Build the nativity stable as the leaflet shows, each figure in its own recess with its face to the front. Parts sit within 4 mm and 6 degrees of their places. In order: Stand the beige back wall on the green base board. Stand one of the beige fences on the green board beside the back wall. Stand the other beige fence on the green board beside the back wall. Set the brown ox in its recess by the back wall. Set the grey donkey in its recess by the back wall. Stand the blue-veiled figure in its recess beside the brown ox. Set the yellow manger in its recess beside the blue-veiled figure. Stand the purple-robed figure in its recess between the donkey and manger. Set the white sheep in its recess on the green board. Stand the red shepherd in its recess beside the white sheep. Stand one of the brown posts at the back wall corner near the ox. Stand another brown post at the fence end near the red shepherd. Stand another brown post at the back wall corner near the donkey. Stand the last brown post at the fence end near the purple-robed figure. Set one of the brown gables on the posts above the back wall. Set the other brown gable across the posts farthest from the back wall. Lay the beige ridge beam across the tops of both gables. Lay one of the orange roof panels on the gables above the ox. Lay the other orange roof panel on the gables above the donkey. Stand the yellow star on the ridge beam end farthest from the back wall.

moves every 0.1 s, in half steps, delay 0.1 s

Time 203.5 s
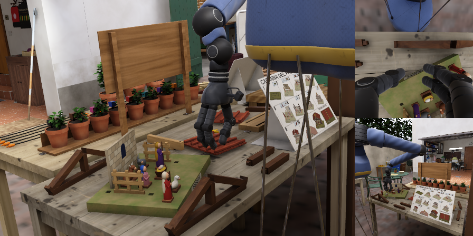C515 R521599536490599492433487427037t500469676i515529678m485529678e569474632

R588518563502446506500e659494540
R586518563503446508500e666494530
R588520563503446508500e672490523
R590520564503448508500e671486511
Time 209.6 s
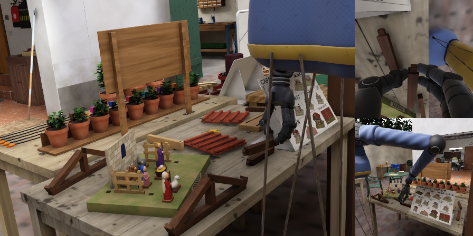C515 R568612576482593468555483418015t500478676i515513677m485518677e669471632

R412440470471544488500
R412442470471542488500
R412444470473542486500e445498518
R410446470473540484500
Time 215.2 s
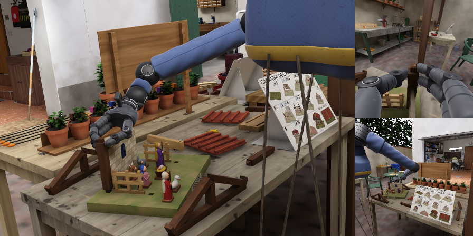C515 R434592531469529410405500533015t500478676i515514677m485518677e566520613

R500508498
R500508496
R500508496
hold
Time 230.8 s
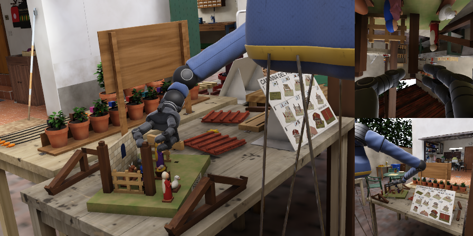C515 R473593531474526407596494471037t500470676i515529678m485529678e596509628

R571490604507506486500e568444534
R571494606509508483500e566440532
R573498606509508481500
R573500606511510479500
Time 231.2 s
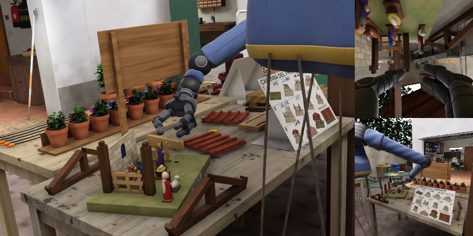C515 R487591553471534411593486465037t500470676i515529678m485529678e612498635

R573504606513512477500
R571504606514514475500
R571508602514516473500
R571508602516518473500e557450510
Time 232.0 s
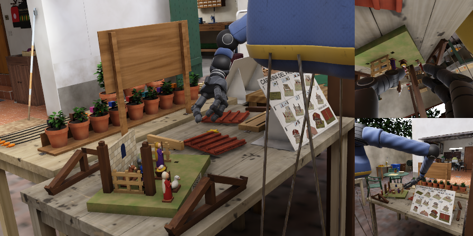C515 R516596596467559426573466440037t500470676i515529678m485529678e637480639

R573510604515522477500
R571508604515522479500
R571508602513520481500
R573508606513520483500e534478496
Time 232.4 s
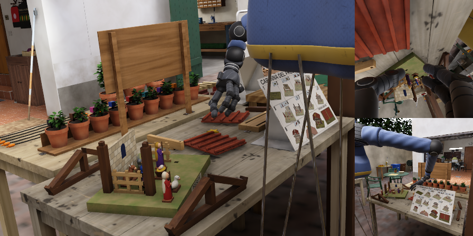C515 R531599618466571438556463426037t500470676i515529678m485529678e648474638

R571506604513520483500e528476496
R569506604513522483500e524480496
R573508604513524483500e526486494
R573508602513524485500e524488494
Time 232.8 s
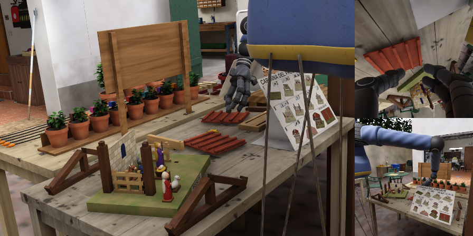C515 R548601644467581452536464414037t500470676i515529678m485529678e658468636

R573508604515526485500
R571510602515528485500
R568512600517530485500
R568514598517532485500
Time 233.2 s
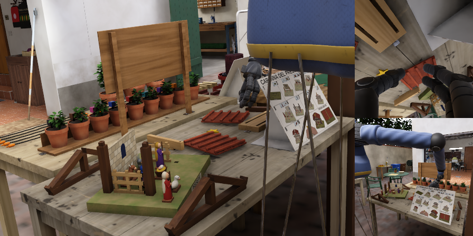C515 R562604664467587464518469407037t500470676i515529678m485529678e663467635

R568516598517534487500
R570518600517534489500e510502497
R570518600517532489500e504504498
R568516600515528491500
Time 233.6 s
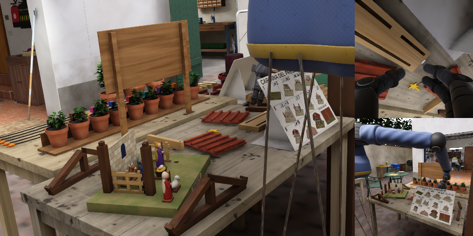C515 R577608686469593481493478403037t500470676i515529678m485529678e668467633

R571518602516526493500
R571520604514522495500
R573522604514522495500
R569520602512520497500
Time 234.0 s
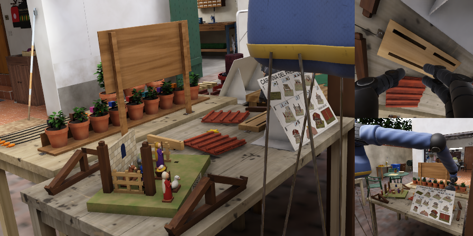C515 R592613709472596496474488404037t500470676i515529678m485529678e667469633

R566520596512518497500e455530511
R555518585510514497500
R546516569510512497500
R531522546508508497500
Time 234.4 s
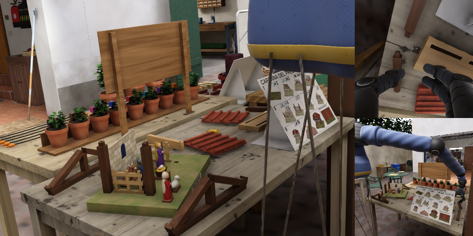C515 R606618730474596505462494408037t500470676i515529678m485529678e661474635

R522524527
R507514512504502500500
hold
hold
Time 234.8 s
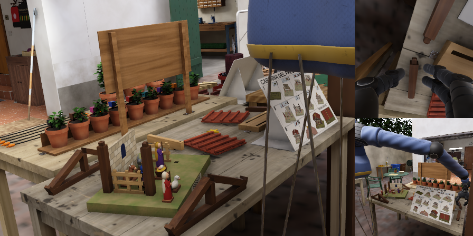C515 R612622738475596509458497409037t500470676i515529678m485529678e655480635

hold
hold
hold
R496520496
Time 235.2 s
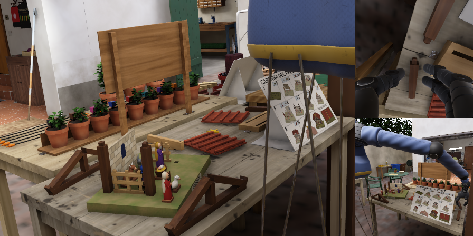C515 R611622738475596509458498409037t500470676i515529678m485529678e656479635

R494540494498500500500
R492546495
R498534496
R502516494
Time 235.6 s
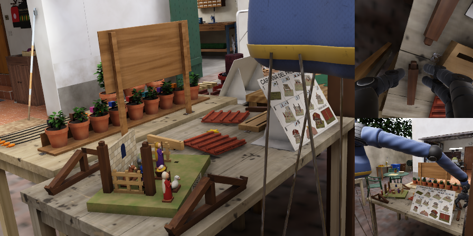C515 R610630738474596508458496409037t500470676i515529678m485529678e649485635

hold
R502496496
hold
Rt500503501i500497501m500496500
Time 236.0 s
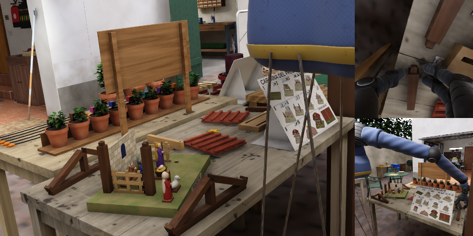C515 R611632737474596508458497409037t500470676i515529678m485529678e648487635

Rt500504501i500496501m500495500
Rt500504500i500495500m500495500
Rt500506500i500494500m500495500
Rt500506500i500494500m500495500
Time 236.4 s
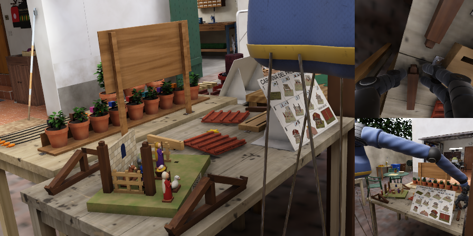C515 R610632737475596508458496409030t500473677i515527678m485525678e648487635

Rt500505500i500495500m500495500
Rt500505500i500494500m500495500
Rt500500499i500494500m500500499
Ri500494499m500500499
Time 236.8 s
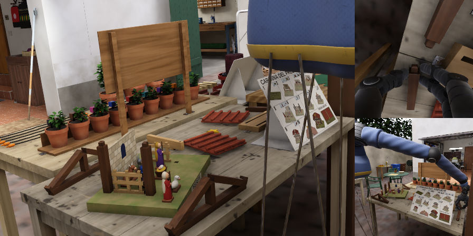C515 R610632737474596508458496409021t500478677i515522678m485521679e648488635

Ri500494499
Ri500494500
hold
Rt500505499i500497499m500496499
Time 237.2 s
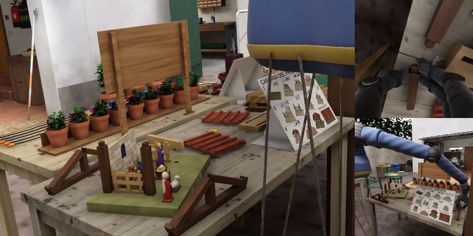C515 R610632737475596508458496409020t500477676i515517678m485522678e648488635

Rt500517494i500488495m500487496
Rt500527487i500480490m500479491
Rt500529485i500478489m500477490
R500494496t500529486i500477490m500477491
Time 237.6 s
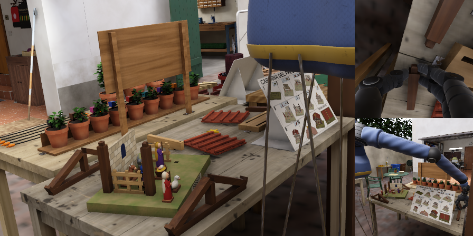C515 R610632737475596508458496409016t500480676i515515678m485520677e648488635

R500484496t500526488i500480491m500479492
R500474496t500525488
R500466496t500520492i500484494m500483494
R502464496
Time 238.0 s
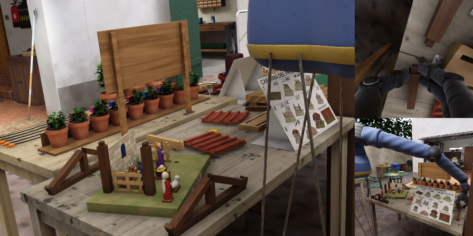C515 R610630738475596508458497409015t500480675i515515677m485520677e650486635

R500476494
R500488496
Rt500523490i500482492m500481493
Rt500526488i500479491m500479492
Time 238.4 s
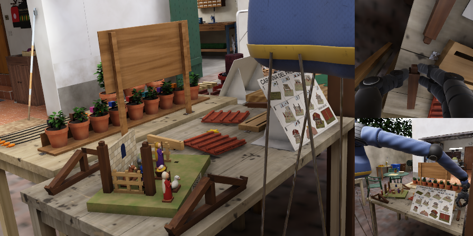C515 R610626737475596508458497409015t500480676i515515677m485520678e652483635

R498492494t500529485i500477489m500476490
R483480481498504502500t500529486
R466466464494506502500
R442458442488508503500t500528486
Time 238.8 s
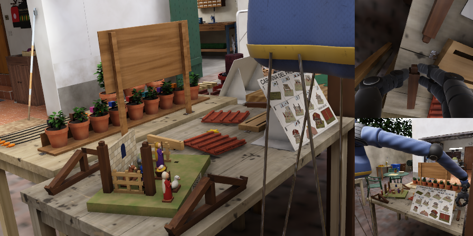C515 R609625736474596508457496410015t500480676i515515677m485520677e654481635

R421456425484512505500
R408456416480514505500e498484504
R404458412476516506500e486488507
R404456414474516506500
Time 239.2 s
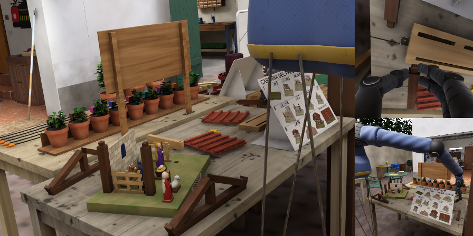C515 R591615720472596500449485416015t500480676i515515677m485520677e660474635

R408456414472518504500
R408454416468520504500
R411452417464522502500
R411452417462524500500e447506513
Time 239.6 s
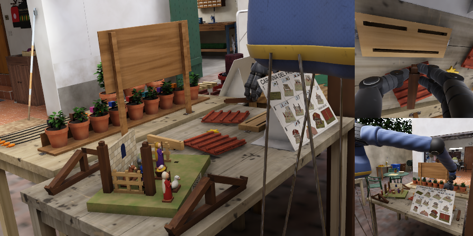C515 R575608705469594488439471426015t500480676i515515677m485520677e659473635

R411454417460524501500e443508514
R409458418460522499500e439512510
R409460418462522496500e437518512
R404462414464520496500e439520510
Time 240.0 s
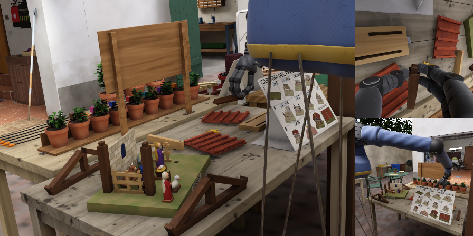C515 R554598686466588467427453451015t500480676i515515677m485520677e649474638

R406466412466518494500
R404468410466518494500
R404468410467516492500
R404470412467516492500
